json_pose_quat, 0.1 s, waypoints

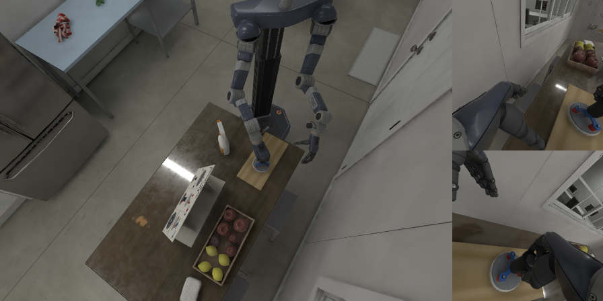R 638 -261 131, 1 0 -100, 96 27 1, 16, tips 10 25 124, 15 68 125, 6 44 69, -9 40 61, -20 40 55. L 662 -53 134, -6 -61 -79, -99 -8 14, 96, tips 15 12 123, 21 -106 124, 4 -106 125, -13 -107 122, -28 -104 102. Base. Camera 1100 -509 1425, -40 4 -92, 22 97 -6
{"right": {"position": [0.638, -0.261, 0.131], "rotation": [0.003, 0.606, 0.795, 0.005], "gripper": 0.016, "thumb": [0.010, 0.025, 0.124], "index": [0.015, 0.068, 0.125], "middle": [0.006, 0.044, 0.069], "ring": [-0.009, 0.040, 0.061], "little": [-0.020, 0.040, 0.055]}, "left": {"position": [0.662, -0.053, 0.134], "rotation": [0.262, 0.711, -0.625, 0.189], "gripper": 0.096, "thumb": [0.015, 0.012, 0.123], "index": [0.021, -0.106, 0.124], "middle": [0.004, -0.106, 0.125], "ring": [-0.013, -0.107, 0.122], "little": [-0.028, -0.104, 0.102]}, "base": [0.000, 0.000, 0.000]}

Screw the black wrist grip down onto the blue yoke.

{"right": {"position": [0.637, -0.261, 0.121], "rotation": [-0.002, 0.711, 0.703, -0.004], "gripper": 0.002, "thumb": [0.021, 0.058, 0.111], "index": [0.020, 0.037, 0.112], "middle": [0.006, 0.044, 0.066], "ring": [-0.010, 0.040, 0.058], "little": [-0.020, 0.040, 0.053]}, "left": {"position": [0.663, -0.053, 0.133]}, "base": [0.001, 0.000, -0.001]}
